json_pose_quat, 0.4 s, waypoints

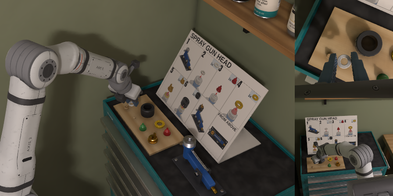R 618 150 67, 42 12 -90, 28 -96 0, 24. Camera -67 -661 980, 52 56 -65, 73 -68 1
{"arm": {"position": [0.618, 0.150, 0.067], "rotation": [0.031, -0.965, -0.136, -0.221], "gripper": 0.024}}

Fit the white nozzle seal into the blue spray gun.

{"arm": {"position": [0.613, 0.053, 0.109], "rotation": [0.008, -0.974, -0.041, -0.221], "gripper": 0.020}}
